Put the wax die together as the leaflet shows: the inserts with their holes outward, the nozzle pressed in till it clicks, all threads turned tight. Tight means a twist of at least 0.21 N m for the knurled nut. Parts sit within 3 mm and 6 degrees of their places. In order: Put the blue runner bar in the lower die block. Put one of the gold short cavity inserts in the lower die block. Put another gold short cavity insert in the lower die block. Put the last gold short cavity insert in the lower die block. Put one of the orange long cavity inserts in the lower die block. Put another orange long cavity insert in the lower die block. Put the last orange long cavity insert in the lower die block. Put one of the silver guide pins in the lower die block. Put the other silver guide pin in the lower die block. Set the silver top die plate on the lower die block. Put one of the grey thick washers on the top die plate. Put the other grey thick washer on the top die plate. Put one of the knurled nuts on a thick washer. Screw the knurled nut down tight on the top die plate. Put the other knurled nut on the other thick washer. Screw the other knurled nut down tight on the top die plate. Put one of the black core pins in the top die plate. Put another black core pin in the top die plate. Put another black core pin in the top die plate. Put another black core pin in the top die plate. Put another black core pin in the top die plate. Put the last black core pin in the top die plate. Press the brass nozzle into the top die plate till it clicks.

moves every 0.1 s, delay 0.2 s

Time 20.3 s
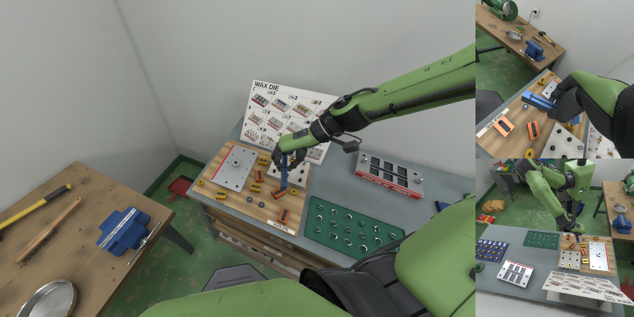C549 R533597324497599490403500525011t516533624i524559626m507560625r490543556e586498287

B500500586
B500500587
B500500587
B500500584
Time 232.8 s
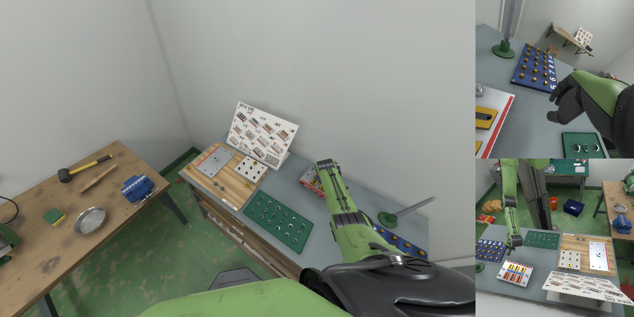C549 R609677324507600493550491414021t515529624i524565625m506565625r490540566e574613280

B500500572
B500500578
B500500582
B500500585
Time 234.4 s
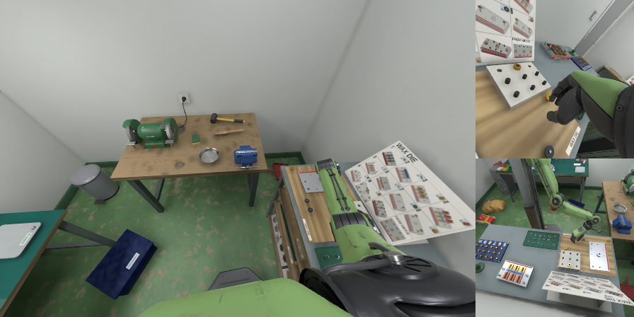C549 R609677323507600493550490414021t515529624i524565625m506565625r490540566e574613280

R501500500 B500500521
B500500511
B503500502
B512500494
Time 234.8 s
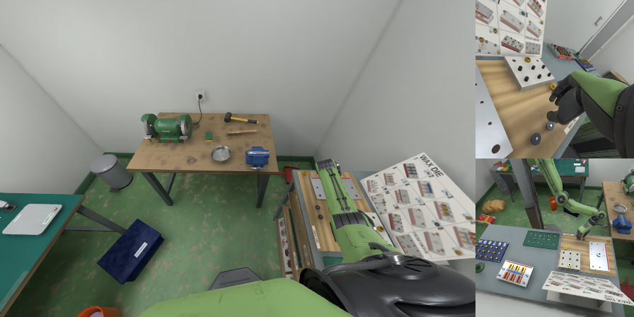C549 R609677323507600493550490414021t515529624i524565625m506565625r490540566e574613280

B525500486
R500501502 B538499479
R500502504 B549499474
B558498470
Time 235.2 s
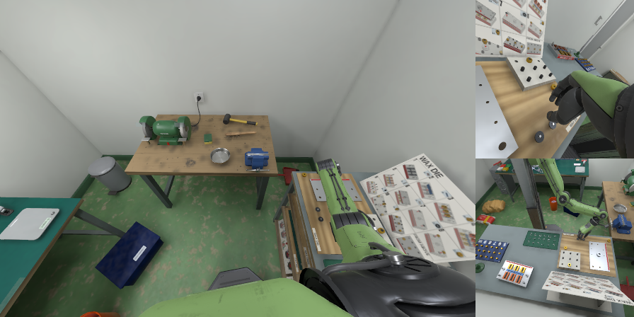C549 R609677324507600494550491414021t515529624i524565625m506565625r490540566e574613281

B564498467
B568498465
B568498466
R500500500 B567498465
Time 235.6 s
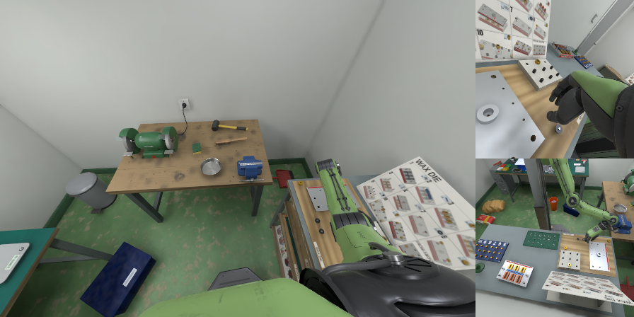C549 R609677323507600493550490414021t515529624i524565625m506565625r490540566e574613280

B562498467
B556498471
B547499476
B536499482
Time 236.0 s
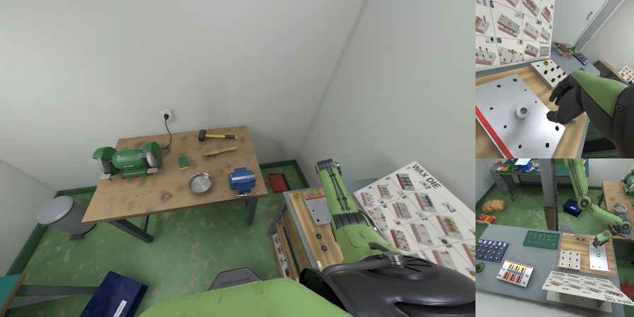C549 R609677323507599493550490414021t515529624i524565625m506565625r490540566e575613279

R499499499 B524499489
B511500494
hold
hold
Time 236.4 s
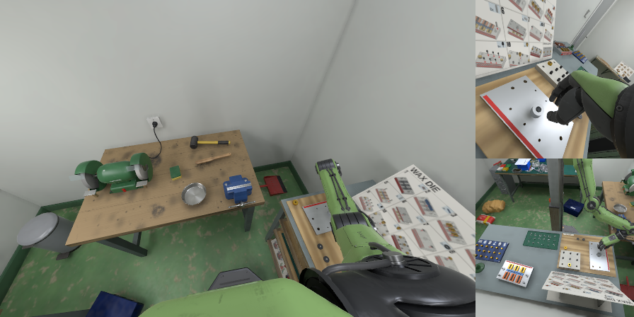C549 R609677323507599493550490414021t515529624i524565625m506565625r490540566e574613279

hold
hold
hold
hold
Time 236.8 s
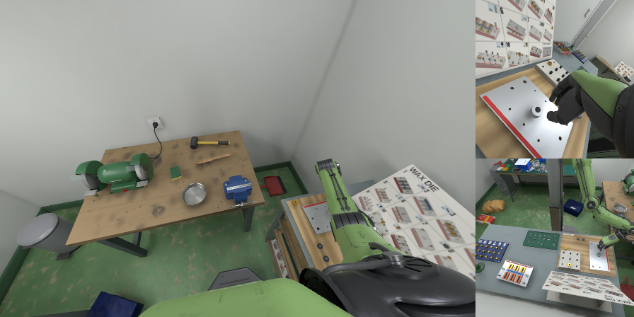C549 R609677324507600493550491414021t515529624i524565625m506565625r490540566e574613280

hold
hold
R503506499501499501500t500492500i500507500m500508500
R506513500501498501500t500488500i500511500m500512500
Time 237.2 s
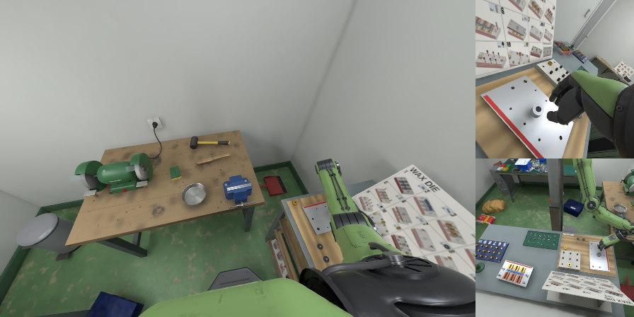C549 R609677324507600493550491414021t515529624i524565625m506565625r490540566e574613280

R509519500501498502500
R510520499501499502500
R509517499501500502500
R506512500501501501500
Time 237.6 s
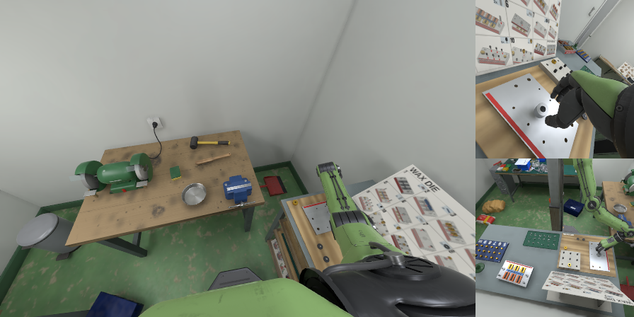C549 R612684323505600494552493415043t515518624i524575625m506576625r490540566e574612282

R503508500501502501500
R502505500
R501502500500501500500
hold
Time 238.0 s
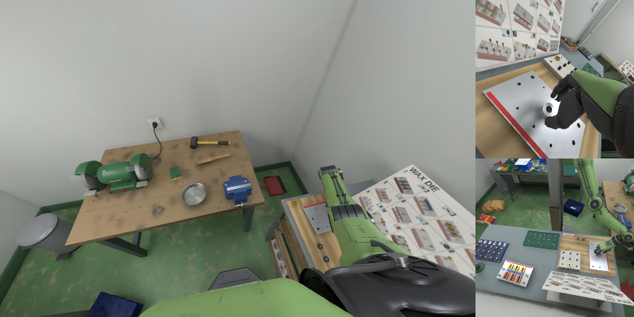C549 R614688323503600495551495414044t515517624i524576625m506576625r490540566e573610285

hold
R500503499
R500506499501501500500
R500508500501502501500
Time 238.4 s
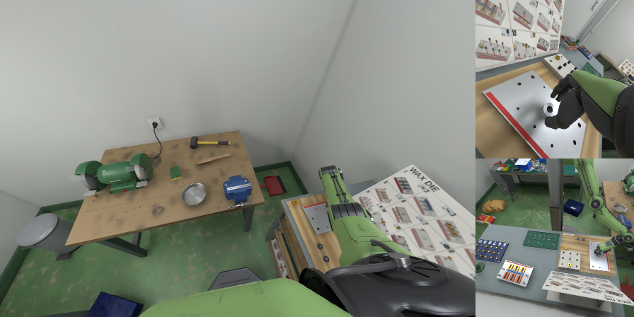C549 R614688323503600496550495414044t515517624i524576625m506576625r490540566e573610286

R500508500501503501500
R500508500501503502500
R500508500501503501500
R500506500502502501500
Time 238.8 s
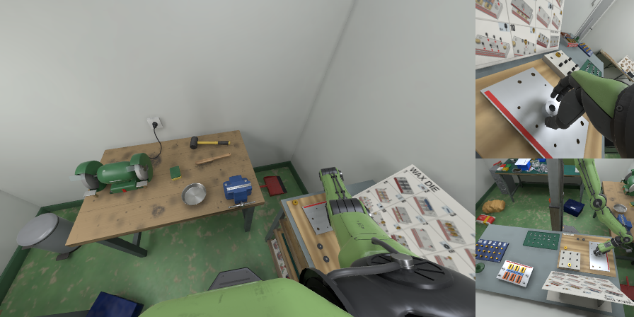C549 R614691323501600497547497412044t515517624i524576625m506576625r490540566e572608290

R499505500
hold
R500501500
hold
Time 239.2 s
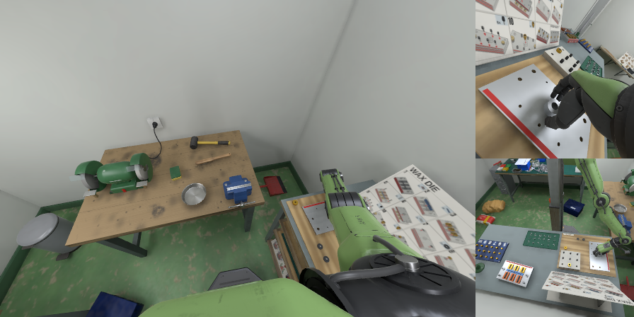C549 R614694323500600499546499411044t515517624i524576625m506576625r490540566e571606292

hold
Rt500505500i500496500m500496500
Rt500506500i500495500m500495500
Ri500495500m500495500
Rt500505500i500495500m500495500
Rt500504500i500495500m500495500
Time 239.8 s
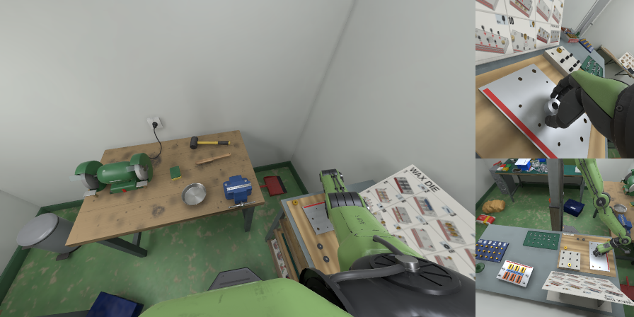C549 R614694323500600499546499411036t515521624i524572625m506573625r490540566e571606292

Rt500504500i500495500m500495500
Rt500505500i500497500m500495500
Rt501506499i499497499m500497499r500500499
Rt502518495i498492498m500493497r500500497
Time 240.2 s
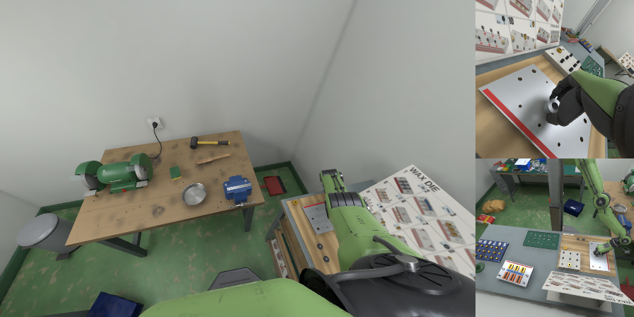C549 R614694323500600499546499411027t515525625i524567626m506567626r490540566e571606292

Rt503529489i498486495m499488494
Rt503531488i498485495m499486494r500500497
Rt503531488i498483495m499485494r500500497
Rt503530489
Rr500500497
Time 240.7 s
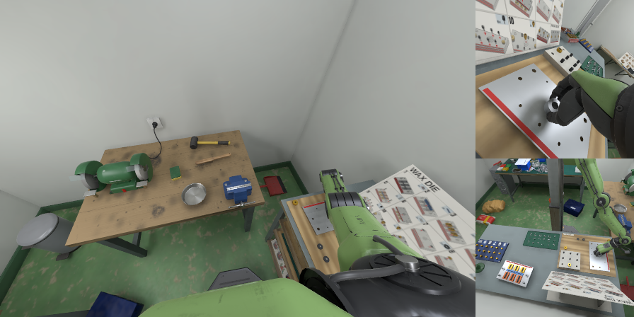C549 R614694323500600499546499411024t515528624i524567625m506566625r490540562e571606292

Rr500500497
R500499500
R500493501499500500500r500501497
R500486501497500499500
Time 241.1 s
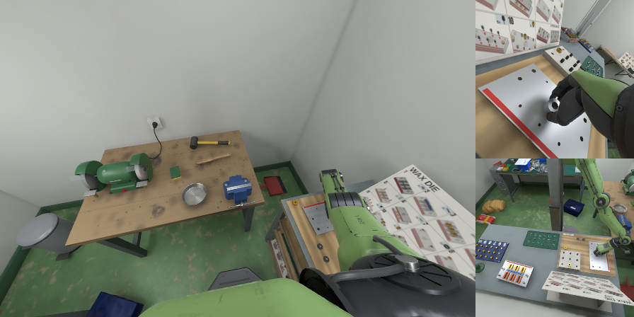C549 R614694323500600499546499411024t515527624i524567625m505566625r490540559e571606292

R500477502497499497500
R500471501497498497500r500501499
R498463502497494498500
R496461503497491499500
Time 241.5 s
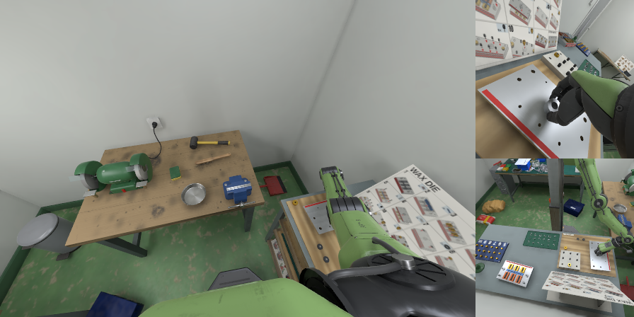C549 R614687323503600494547493412024t515527624i524567626m505566625r490541557e573609287

R494468504499486501500r500501499
R492479504500483504500
R490486504499481505500
R488487504500481505500
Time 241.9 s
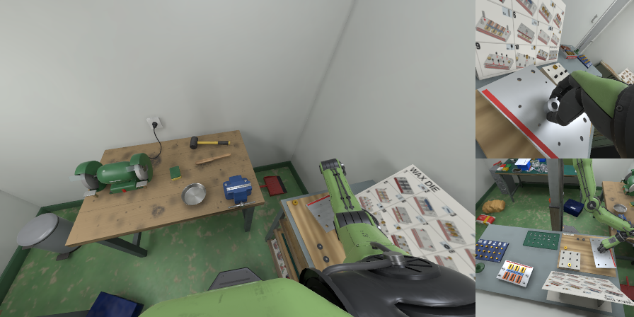C549 R612675324503600492562492422024t515527624i524567626m505566625r490543556e576613278

R486488503500481505500
R484490503500481505500
R482491502499481505500
R481491502499481505500
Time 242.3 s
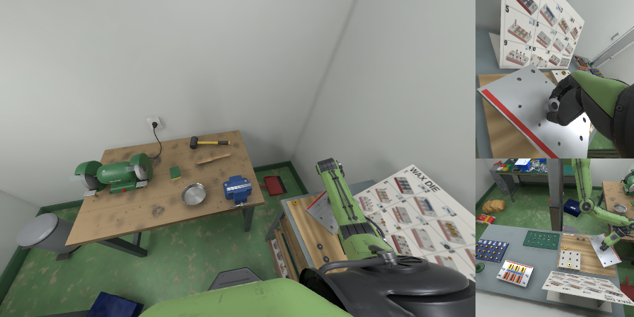C549 R607672325499600492581496442024t515527624i524567626m505565625r490543555e578615271

R480492503500481505500
R478493503500482505500
R477493503500482505500
R476493503500481505500
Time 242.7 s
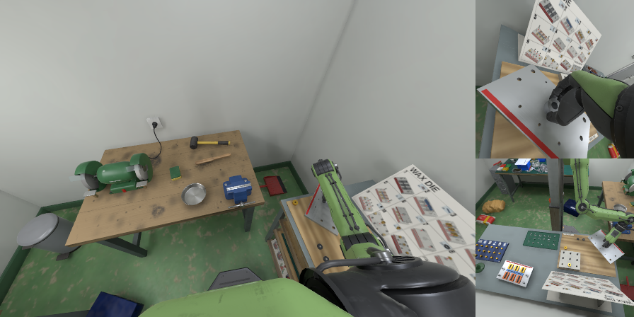C549 R599670326494599490594502465024t515527624i524567626m505566625r490543555e578618265

R476494503501481505500
R475495503501481505500t502530488i497482494m500487495
R475494504501481505500
R474494504501481505500
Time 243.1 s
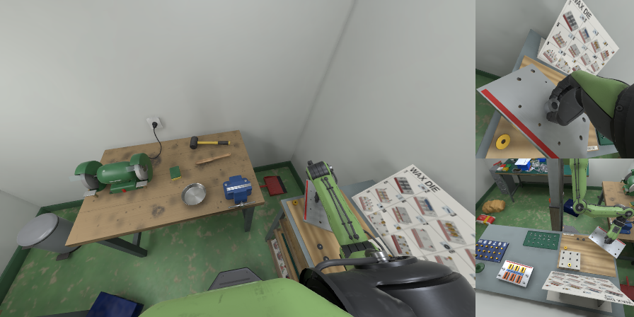C549 R590668327490599488599509492024t515528624i524567626m505566625r490543555e577620260

R474494504502481505500
R473494504502481504500
R473494504502481504500
R473494504502481504500
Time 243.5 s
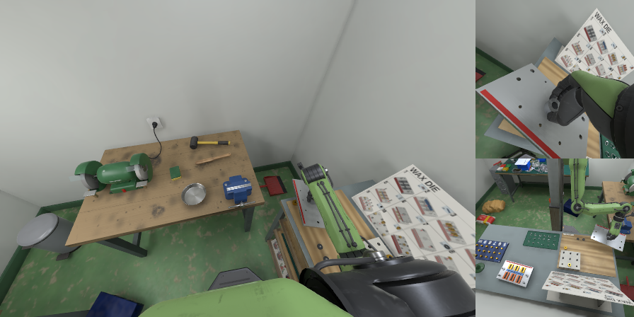C549 R580667329487598487597515519024t514528624i524567626m505566625r490543555e574622256

R473494504502481504500
R473493503502481503500
R473493503503481503500
R473493503503481502500
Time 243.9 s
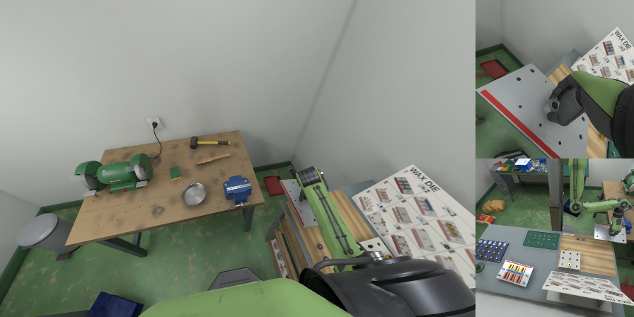C549 R570666330486598486588519544024t514528624i524567626m505566625r490543555e571625254

R473493503502481502500
R472492503503481502500
R472493503503481502500
R472493502503481501500
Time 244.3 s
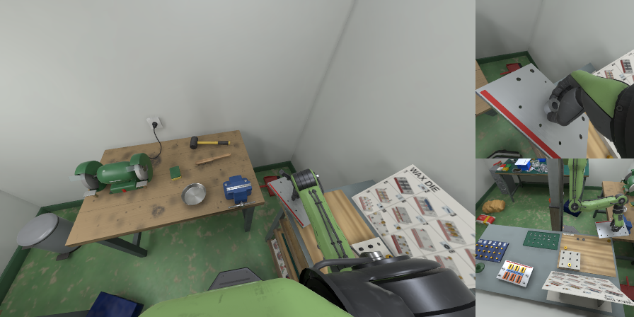C549 R560664332487598486572519567023t514528624i524567626m505566625r490543555e567627251

R472493501503480501500
R471493501503480501500
R470493501504481501500t504529489m500486494
R469493501504481501500
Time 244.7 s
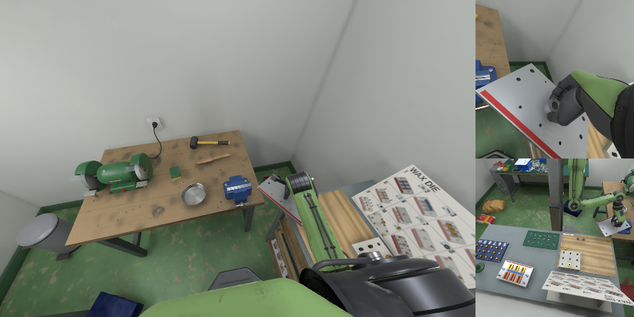C549 R550662333490599487550516585023t513528624i524567626m505566625r490543555e561629249

R468494501504481500500
R467494502505481500500
R466493502505482500500
R467492501505483500500
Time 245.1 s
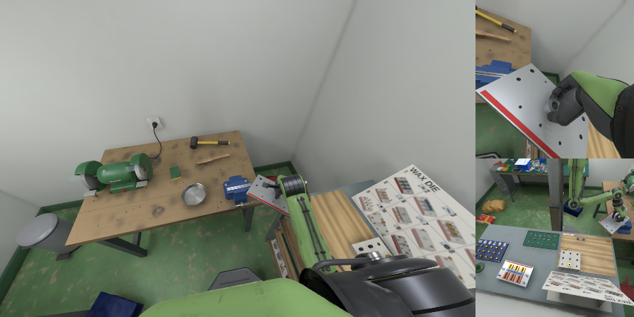C549 R538661334494599490526511596024t514528624i524567626m505566625r490543555e552632246

R470492501505485500500
R475493501505488500500
R481494501504491500500
R487494500503494500500
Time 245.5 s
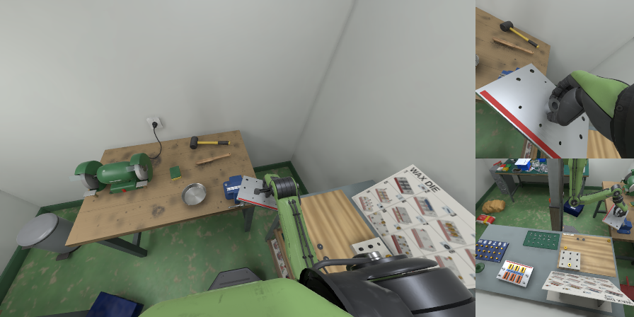C549 R526659335496600496504504600024t514528624i524567626m505566625r490543555e543633245

R493496500
R497496499501499500500
R499497499
R499497499500500500500
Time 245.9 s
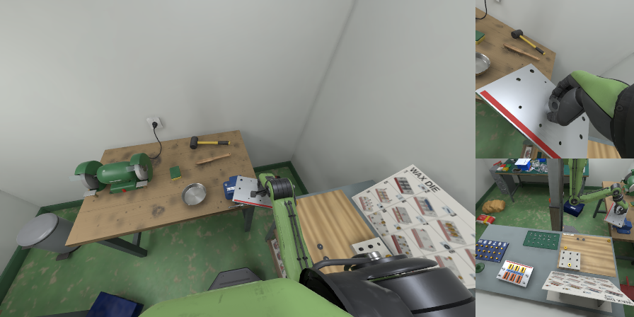C549 R523658336496600498499501600024t514528624i524567626m505566625r490543555e540633244

B500500501
B500500510
B500500527
B500500547
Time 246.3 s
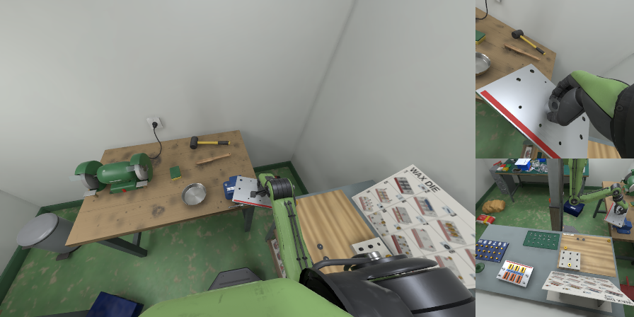C549 R523659336496600498499502600024t514528624i524567626m505566625r490543555e540633244

R498496500 B500500560
R497496500t505529489i497481493 B500500565
B500500561
B500500551
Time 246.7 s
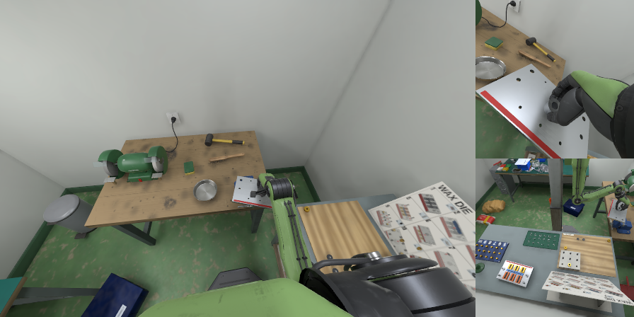C549 R523658336496600498499502600024t514528624i524567626m505566625r490543555e540633244

B500500535
R501497499 B499500516
R501497499 B492500503
B480500498
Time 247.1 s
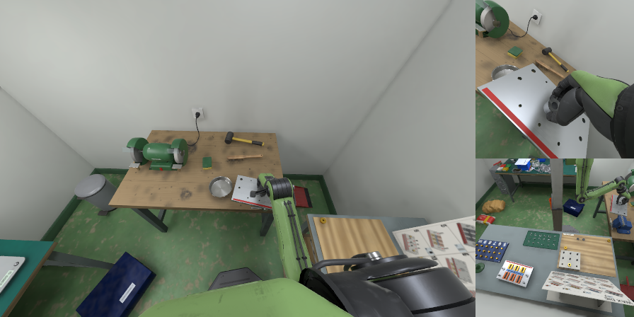C549 R523658336496600498499502600024t515528624i523567626m505566625r490543555e540633244

B465500499
B452500501
R500494493 B443500501
B437500501
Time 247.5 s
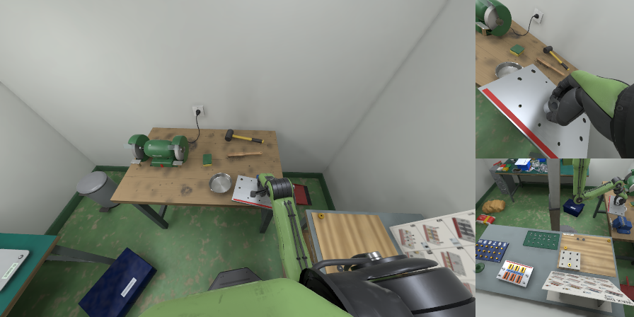C549 R523659335496600498499502600024t515528624i523567626m505566625r490543555e540633243

B435500501
B438500502
B444500501
B453500501
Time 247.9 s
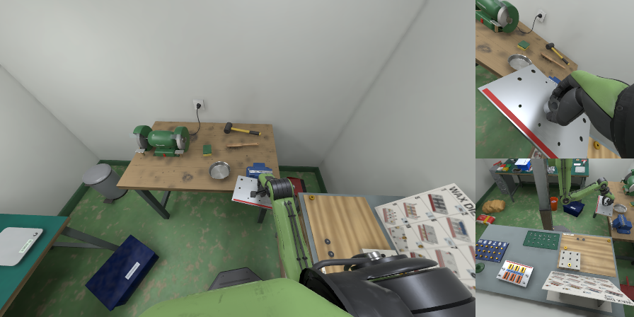C549 R523658336496600498499502600024t515527624i523567626m505566625r490543555e540633244

B465500501
Rt502530489 B480500501
B493500499
B500500494
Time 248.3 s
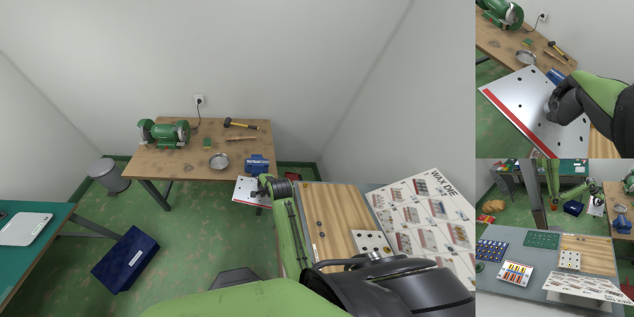C549 R523658336496600499499501600024t515527624i523567626m505566625r490543555e540633246

B502500488
B501500481
B500500475
B499500469
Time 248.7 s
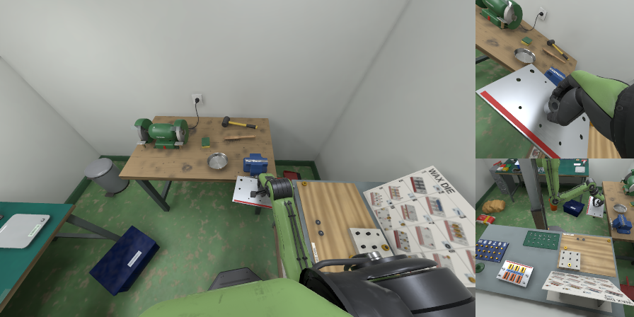C549 R523659335496600498499502600024t513527624i523567625m505566625r490543555e540633243

B500500463
R500497500 B500500457
B500500452
B500500447
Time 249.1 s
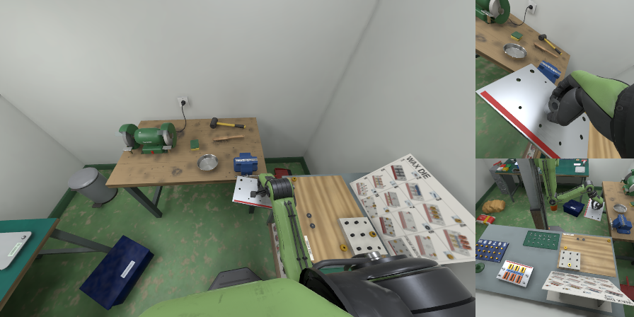C549 R523658336496600498499502600024t513527624i523566625m505566625r490543555e540633244

B500500442
B500500436
R500497499 B500500432
B500500428
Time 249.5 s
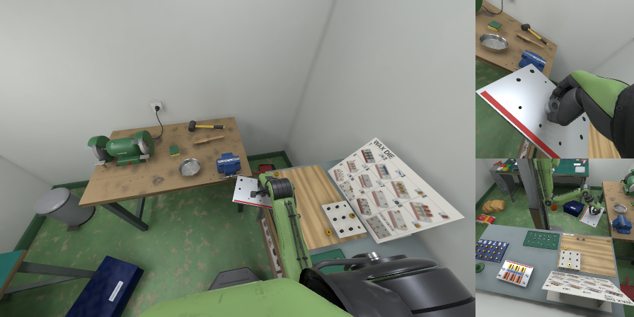C549 R523658336496600498499502600024t513527624i523566625m505566625r490543555e540633244

B500500425
B500500421
B500500418
R500496499 B500500415
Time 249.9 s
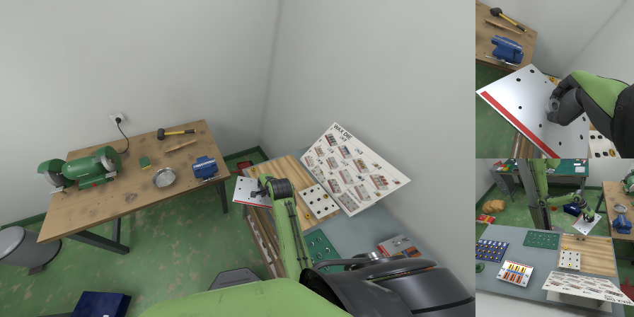C549 R523659336496600498499502600024t513527624i523566625m505566625r490543555e540633244

B500500413
B500500411
B500500410
B500500409
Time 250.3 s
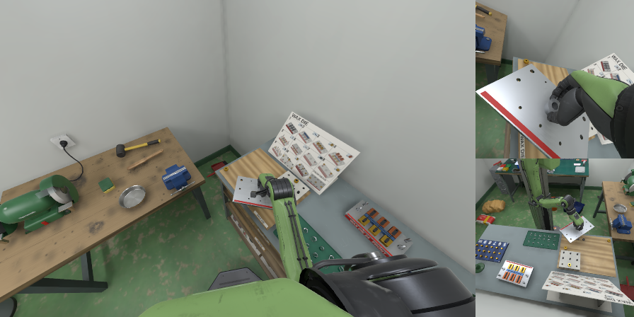C549 R523658336496600498499502600024t513527624i523566625m505566625r490543555e540633244

Rt505530489 B500500408
B500500408
B500500409
R500497499 B500500410
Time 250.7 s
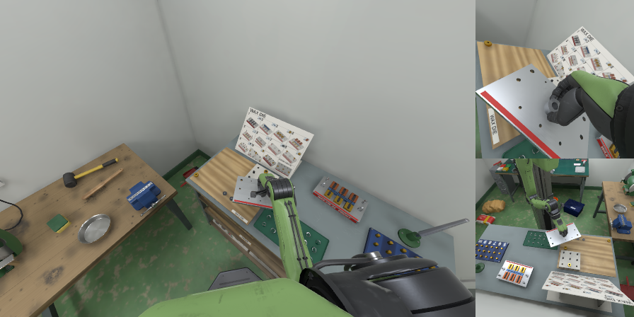C549 R523658336496600498499502600024t514527624i523567625m505566625r490543555e540633244

B500500411
B500500414
B500500416
B500500419
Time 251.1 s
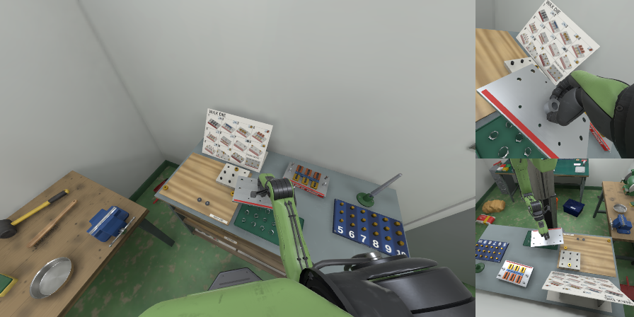C549 R523658336496600498499502600024t514527624i523567625m505565625r490543555e540633244

B501500422
B501500425
B500500430
B499500434
